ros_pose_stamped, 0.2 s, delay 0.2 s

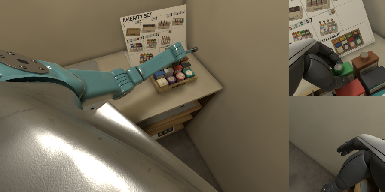R 138 -320 732, 0 0 -100, 88 -48 0, 96, tips 15 -12 123, 21 106 124, 4 106 125. L 636 272 945, 36 -19 -91, -46 -89 0, 22, tips 16 -28 124, 24 -65 125, 7 -65 125. Base. Head 40 58. Camera 86 44 1469, 40 34 -85, 65 -76 0
right_pose: {position: {x: 0.1381, y: -0.3204, z: 0.7316}, orientation: {x: -0.860, y: -0.511, z: 0.002, w: 0.000}}
right_gripper: {position: 0.0960}
right_thumb: {thumb_x: 0.0150, thumb_y: -0.0120, thumb_z: 0.1231}
right_index: {index_x: 0.0212, index_y: 0.1056, index_z: 0.1242}
right_middle: {middle_x: 0.0041, middle_y: 0.1063, middle_z: 0.1253}
left_pose: {position: {x: 0.6360, y: 0.2723, z: 0.9446}, orientation: {x: 0.951, y: -0.230, z: 0.202, w: 0.049}}
left_gripper: {position: 0.0215}
left_thumb: {thumb_x: 0.0159, thumb_y: -0.0284, thumb_z: 0.1240}
left_index: {index_x: 0.0242, index_y: -0.0650, index_z: 0.1251}
left_middle: {middle_x: 0.0067, middle_y: -0.0648, middle_z: 0.1251}
base: {forward: 0.0000, left: 0.0000, turn_left: 0.000}
head: {pan: 0.702, tilt: 1.016}

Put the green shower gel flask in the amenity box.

right_pose: {position: {x: 0.1383, y: -0.3203, z: 0.7317}, orientation: {x: -0.860, y: -0.511, z: 0.002, w: 0.000}}
left_pose: {position: {x: 0.6359, y: 0.2724, z: 0.9498}, orientation: {x: 0.951, y: -0.230, z: 0.201, w: 0.049}}
left_gripper: {position: 0.0265}
left_thumb: {thumb_x: 0.0160, thumb_y: -0.0265, thumb_z: 0.1243}
left_index: {index_x: 0.0243, index_y: -0.0681, index_z: 0.1254}
left_middle: {middle_x: 0.0069, middle_y: -0.0674, middle_z: 0.1253}
base: {forward: 0.0000, left: -0.0001, turn_left: 0.000}
head: {pan: 0.699, tilt: 1.015}
